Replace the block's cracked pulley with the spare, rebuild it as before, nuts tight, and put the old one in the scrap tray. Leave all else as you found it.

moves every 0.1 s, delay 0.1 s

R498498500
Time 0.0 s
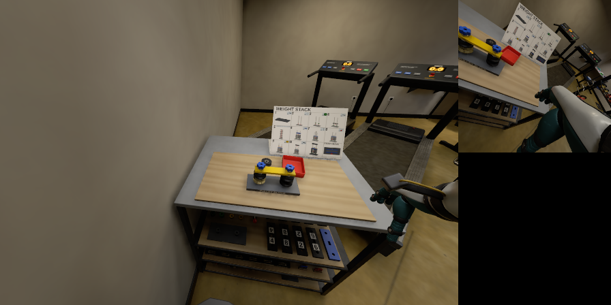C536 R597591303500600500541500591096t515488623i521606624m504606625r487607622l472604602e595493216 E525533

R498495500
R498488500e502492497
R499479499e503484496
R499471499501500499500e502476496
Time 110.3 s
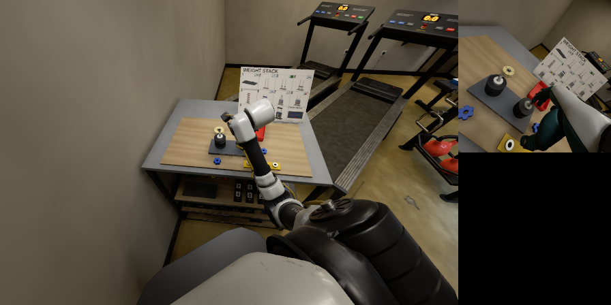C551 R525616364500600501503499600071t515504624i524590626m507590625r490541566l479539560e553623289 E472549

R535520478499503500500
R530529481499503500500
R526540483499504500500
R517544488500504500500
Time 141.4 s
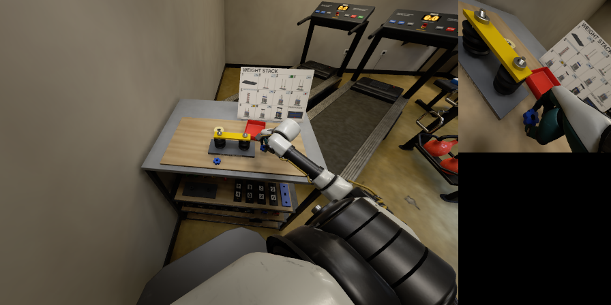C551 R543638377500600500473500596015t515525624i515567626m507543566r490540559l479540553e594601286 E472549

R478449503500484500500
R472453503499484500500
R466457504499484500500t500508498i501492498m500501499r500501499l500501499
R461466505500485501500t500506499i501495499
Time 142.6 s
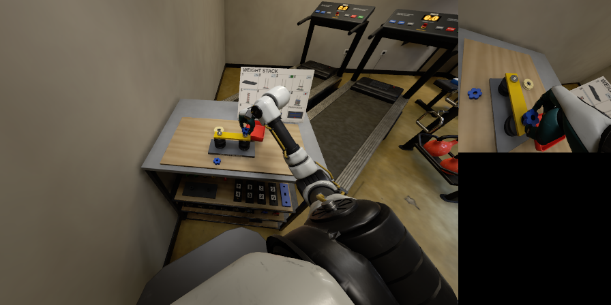C551 R520616380500600500437500578016t515524624i515567625m507544564r490543557l479541552e569609302 E472549

hold
R498499499
R498501500
R499502500
R499502499
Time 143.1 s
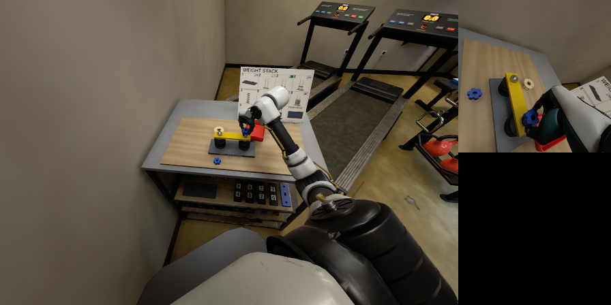C551 R519617380500600500437500578016t515524624i515567625m507544564r490543557l479541552e568609302 E472549

R500502499
R499502499
hold
R499498499t501508498i501493498
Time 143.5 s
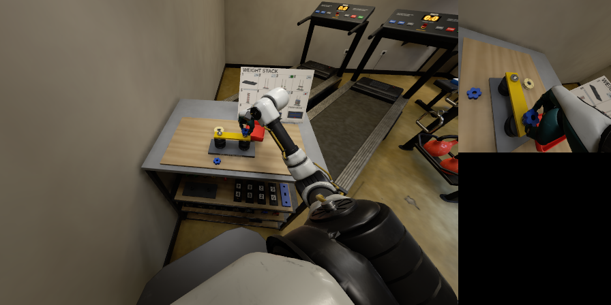C551 R519618381500600500437500578016t515525624i515567625m507544564r490543557l479541552e568610302 E472549

Rt501509498i501492498l500500499
Rm500501499r500500499
hold
hold
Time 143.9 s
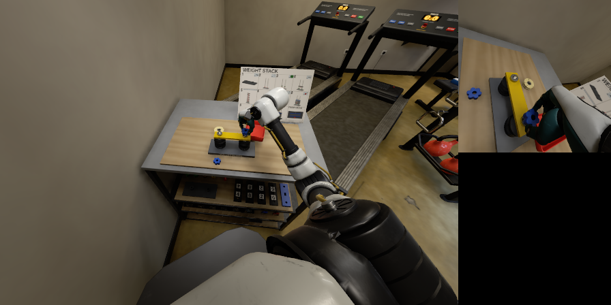C551 R520618380500600500437500578016t515525624i515567625m507545564r490543557l478541551e568610302 E472549

hold
R499497499t501506499i501494499
R499495499m500500501
Rr500500501l500500501
R499496499t500506499m500499501
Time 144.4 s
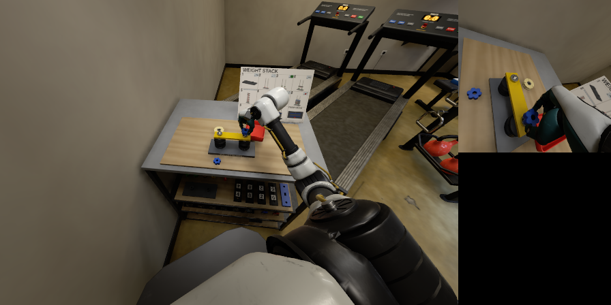C551 R519617380500600500437500578016t515525624i515567625m507545564r490543557l478541551e568609302 E472549

hold
hold
hold
hold
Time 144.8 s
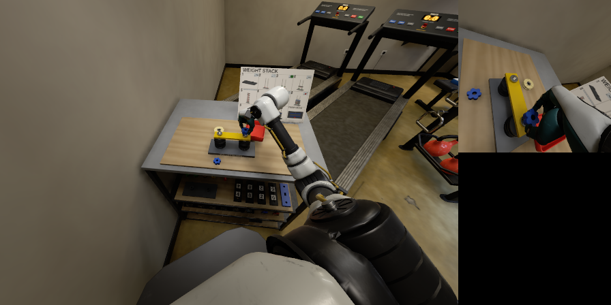C551 R519617380500600500437500578016t515525624i515567625m507544564r490543558l478541552e568609302 E472549

R500499498
R500500498
R500502498
R499502499
R499503499
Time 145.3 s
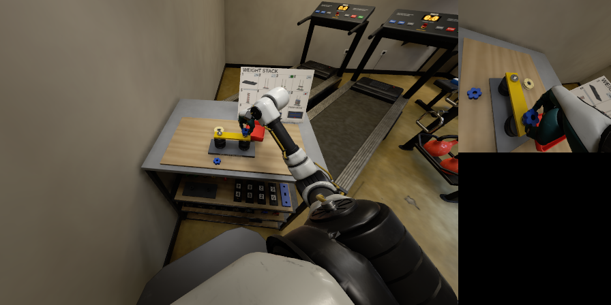C551 R520618380500600500437500578016t515525624i515567625m507544564r490543558l478541552e568610302 E472549

hold
Rt501507499m500500501
R499497499
hold
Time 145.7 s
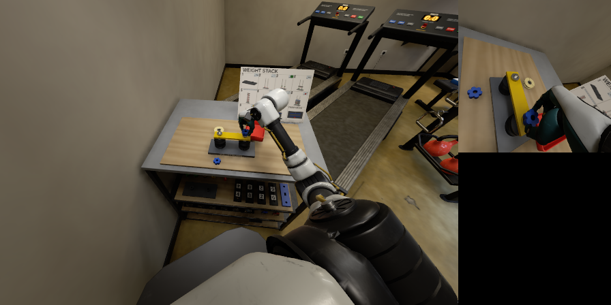C551 R520619380500600500437500578016t515524624i515567625m507544565r490543558l478541552e568610301 E472549

hold
hold
hold
R499497499
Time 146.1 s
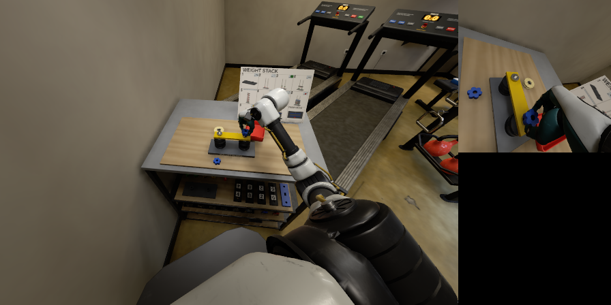C551 R520618380500600500437500578016t515524625i515567625m507544565r490543558l478541552e568610301 E472549

R499497499
R499494500
R499493499
R499495499
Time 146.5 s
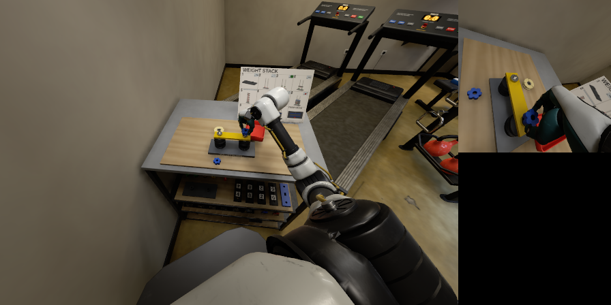C551 R519617380500600500437500578016t515524625i515567625m507544565r490543558l478541552e568609302 E472549

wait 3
R499499499
R499500499
R499502498
R499502498
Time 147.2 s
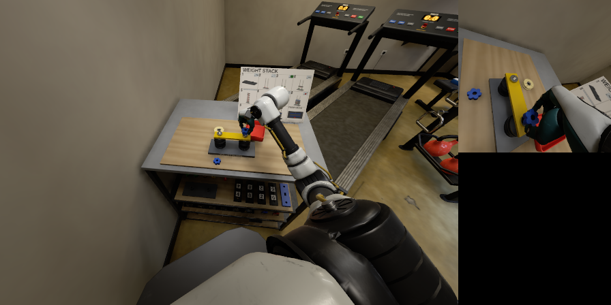C551 R519617380500600500437500578016t515524625i515567625m507544565r490543558l478541552e568609302 E472549

R499502498
R499502499
hold
R499497499t500507498
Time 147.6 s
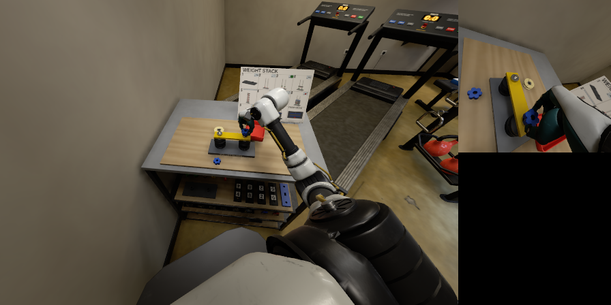C551 R519618380500600500437500578016t515524625i515567625m507544565r490543558l478541552e568610302 E472549

hold
Rm500500499
hold
hold
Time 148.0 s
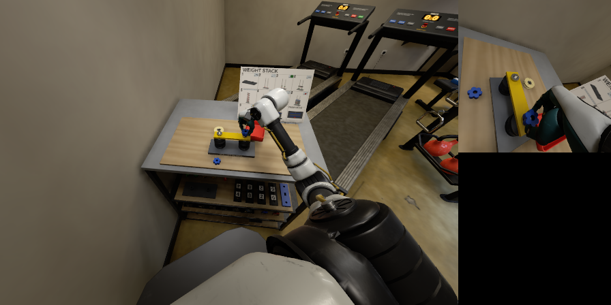C551 R519618380500600500437500578017t515524624i515566625m507544565r490543558l478541552e568610301 E472549

hold
R499497499
R500495500m500500501
hold
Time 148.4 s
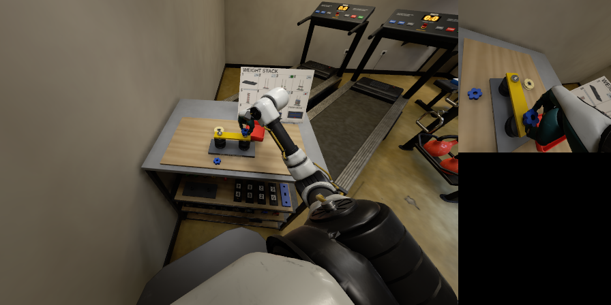C551 R519617380500600500437500578016t515525624i515567625m507544564r490543558l478541552e568610302 E472549

Rt501506499
hold
hold
hold
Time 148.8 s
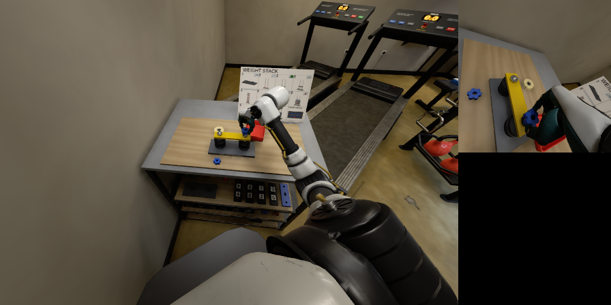C551 R519617380500600500437500578016t515524624i515567625m507544565r490543558l478541552e568609302 E472549

hold
R500498499
R501499499
R501501499
R500502498
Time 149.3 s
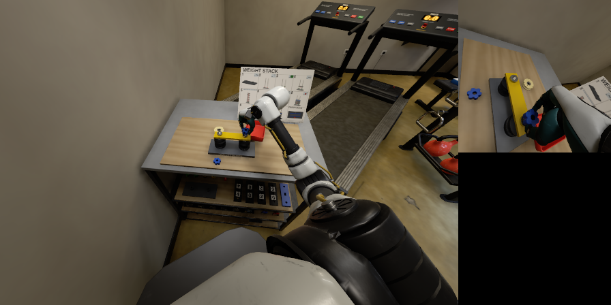C551 R520617380500600500437500578016t515524624i515567625m507544565r490543558l478541552e569609302 E472549

R500502498
R499502499
hold
hold
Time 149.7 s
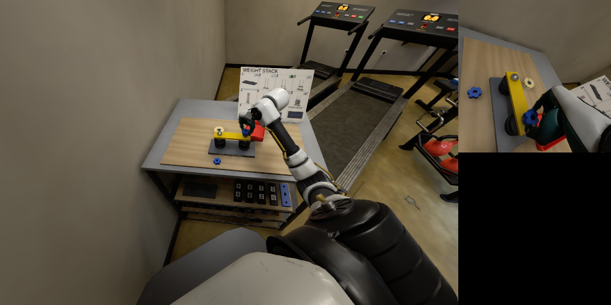C551 R520619380500600500437500578016t516524624i515567625m507544565r490543558l478541552e569610301 E472549

R500498499t500507499
hold
hold
R500499499500503500500
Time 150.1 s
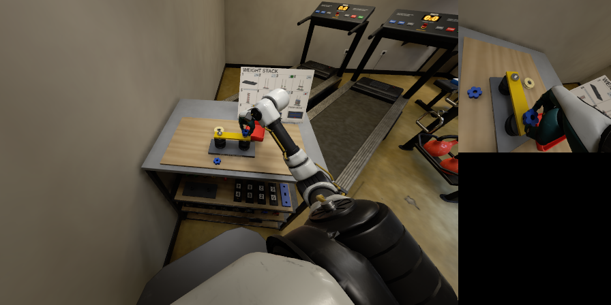C551 R520619380500600500437500578016t516525624i516567625m507544565r490543558l478541552e569610301 E472549

R500499499500509500500
R499499499500523499500
R499499499500537499500t500506499
R499499499500546500500t500507498
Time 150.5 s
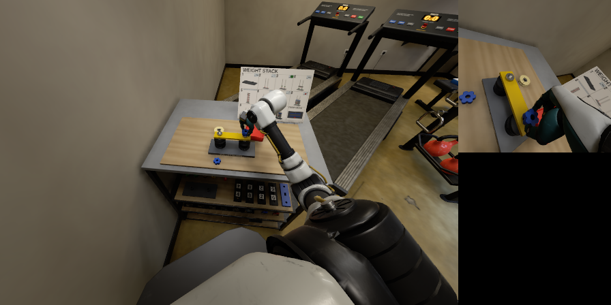C551 R520619380500600500461500592016t515525624i516567625m507544565r490543558l478541552e560615300 E472549

R499499499500546500500t500509498i500492498m500500499r500500499
R499497499500532499500t501510498i501491498m500501498l501500499
R499496499t502512497i501490497
R500496499t503513497i501488497r499501499l500500499
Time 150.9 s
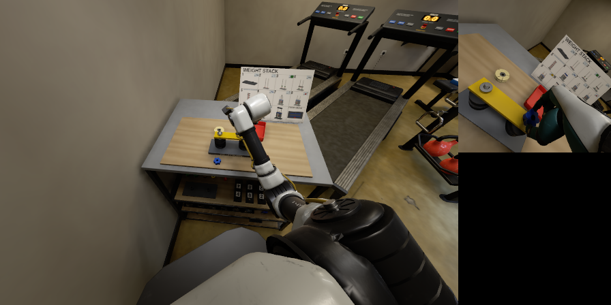C551 R520619380500600500505500600016t514525624i515566625m507545564r490543557l479541552e543620298 E472549

Rt503514496i501487496
hold
Rt502514497r500500499
Rm500500499
hold
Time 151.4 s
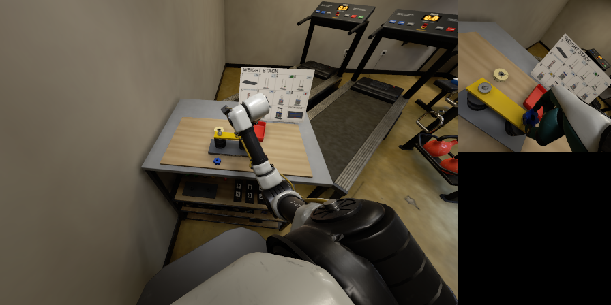C551 R520619380500600500504500600016t515525624i515566625m507545563r490543556l478541551e542620298 E472549

hold
R499498498
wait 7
Rt501510498i502491498
Rt500503499i500497499
Rt500499500i500501500
Rt500496500i500503500
Rt500495500i500506500m500500501r500500501
Rt500490500i500511500m500499505r500499502l500499501
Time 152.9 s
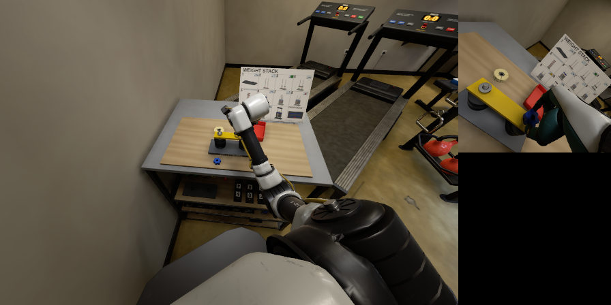C551 R520619380500600500504500600021t515522624i515570625m507545562r490543556l478541551e542620298 E472549

Rt500493500i500509500m500499506r500498506l501498505
Ri500505500m500500506r500499504l501499504
Rm500500506r500499506l501499503
Rm500500505r500499505l501499503
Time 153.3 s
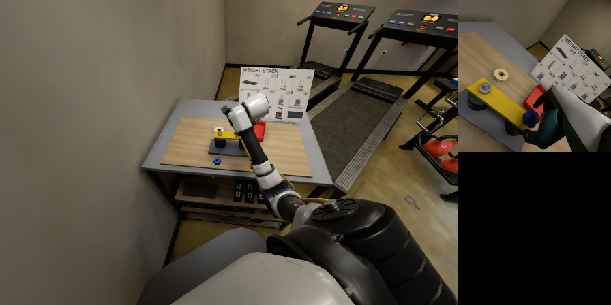C551 R520619380500600500504500600031t515515624i515578625m507544570r490541561l478540555e542620298 E472549

R499499497m500499504r500498504
R499499488t500501500r500500502l500499502
R500499481r500500501l500500502
R505498482500498500500
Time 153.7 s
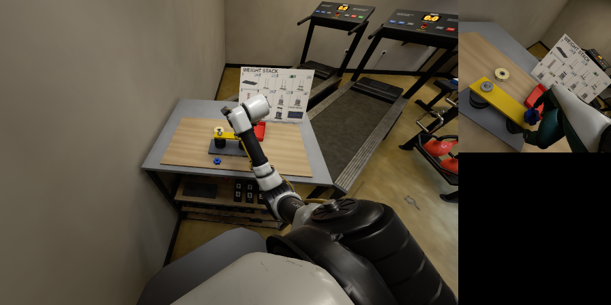C551 R520619377500600500504500600032t515515624i515581625m507543574r490540566l479538558e543621295 E472549

R511498488500496500500
R514499490500495500500i500492500
R512499489500495500500i500489500
R506498487500495500500i501488500
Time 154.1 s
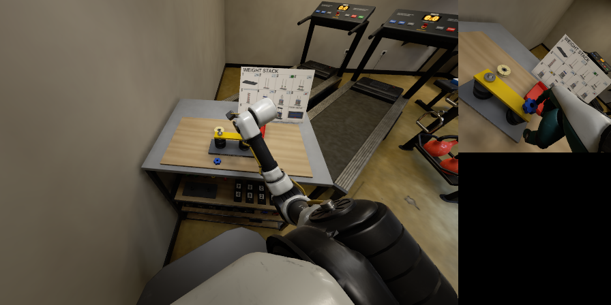C551 R524619373500600501499499600033t515516624i514584625m507543574r490540566l479539559e554621293 E472549

R500498487500494500500i501488499
R494499489499494500500i502489499
R490499491499494500500i502493499
R486499494500494500500i502496500
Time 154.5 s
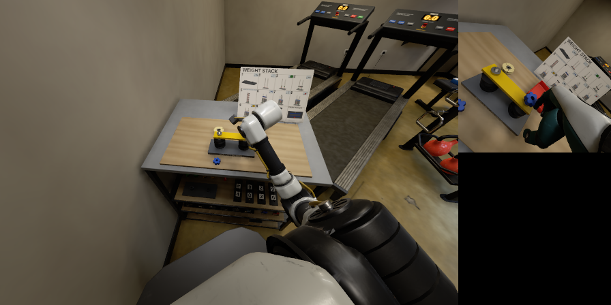C551 R524619369500600500491500600027t515516624i515573624m507543574r490540566l479539559e556621292 E472549

R483499498500494500500i501500500
R483499502500494500500i501503501
R485500505500494500500i501505501
R489500508500494500500i500507501
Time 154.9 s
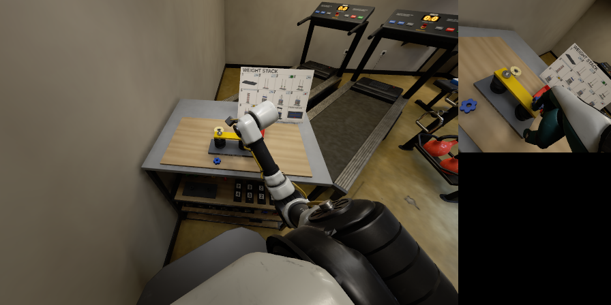C551 R519619369500600501484499599026t515516624i516570625m507543574r490540566l479539559e550623292 E472549

R493500509499494500500i500508501
R499499511500494500500i499510501
R504499511500495500500i499510501
R510499510500495500500i499510501
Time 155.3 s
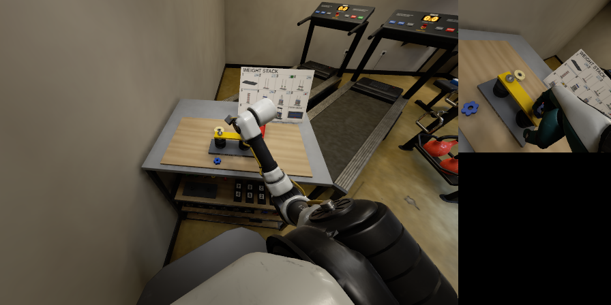C551 R518619373500600500476500597029t515516624i517575626m507543574r490540566l479539559e552621295 E472549

R514499508500495500500i498508500
R517499505500495500500i498505500
R518499502500495500500
R518498498500495499500i498497499
